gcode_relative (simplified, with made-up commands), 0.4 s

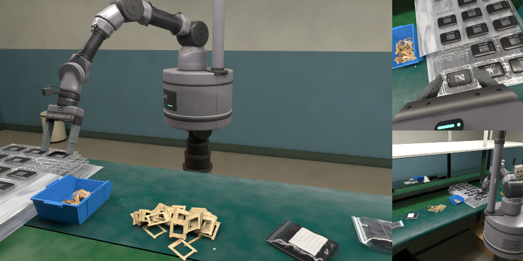R 661 221 78, 34 33 -88, 70 -72 0, 88. Camera 682 1171 407, -48 -83 -30, -87 50 0

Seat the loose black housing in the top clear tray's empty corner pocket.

G91 G1 X-9.4 Y-9.1 Z39.4 A0.6 B-0.5 C-0.1 S88.1
